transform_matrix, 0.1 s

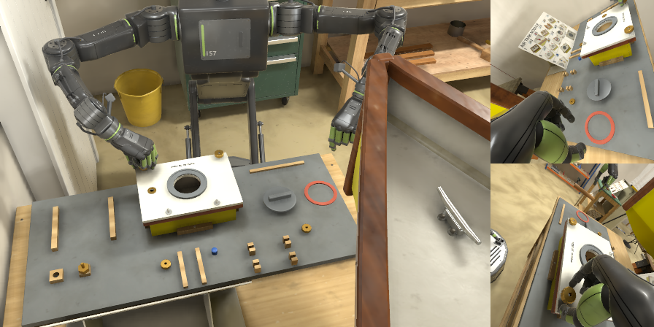R 484 -262 134, -1 0 -100, 15 99 0, 18, tips 15 24 124, 15 70 126, 7 44 74, -10 41 65, -22 39 59. L 497 295 191, 1 0 -100, -68 73 -1, 22, tips 15 -21 124, 15 -73 125, 7 -43 74, -10 -40 66, -21 -39 60. Base. Camera 1475 -74 1095, -71 7 -70, 10 100 1
right matrix: -0.989 0.149 -0.006 0.484 0.149 0.989 0.000 -0.262 0.006 -0.001 -1.000 0.134; gripper: 0.018; thumb: 0.015 0.024 0.124; index: 0.015 0.070 0.126; middle: 0.007 0.044 0.074; ring: -0.010 0.041 0.065; little: -0.022 0.039 0.059
left matrix: -0.729 -0.685 0.008 0.497 -0.685 0.729 -0.001 0.295 -0.005 -0.006 -1.000 0.191; gripper: 0.022; thumb: 0.015 -0.021 0.124; index: 0.015 -0.073 0.125; middle: 0.007 -0.043 0.074; ring: -0.010 -0.040 0.066; little: -0.021 -0.039 0.060
base: 0.000 0.000 0.000

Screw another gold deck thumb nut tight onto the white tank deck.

right matrix: -0.954 -0.300 -0.002 0.485 -0.300 0.954 0.005 -0.260 0.001 0.006 -1.000 0.135; gripper: 0.014; thumb: 0.015 0.027 0.124; index: 0.015 0.065 0.126; ring: -0.010 0.041 0.066; little: -0.021 0.040 0.060
left matrix: -0.729 -0.685 0.007 0.498 -0.685 0.729 -0.003 0.295 -0.004 -0.007 -1.000 0.191; thumb: 0.015 -0.020 0.124; ring: -0.010 -0.041 0.065
